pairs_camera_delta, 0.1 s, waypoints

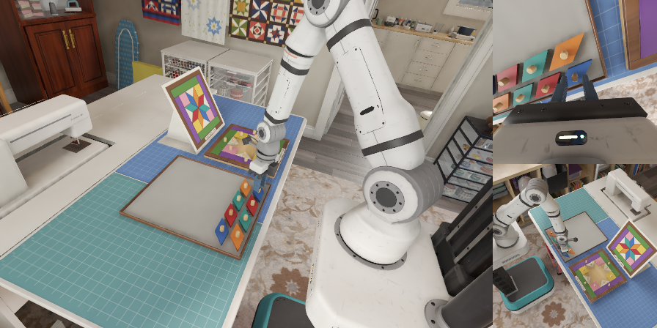R 47 76 945, -13 79 60, 59 -42 69, 28. Base. Camera 662, 12 -80 -59

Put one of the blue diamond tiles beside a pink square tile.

position x=-1 y=+10 z=+8 rotation rx=-0.4 ry=+0.5 rz=+0.1 grip=-28 | base forward=+0 left=+0 turn_left=+0.0
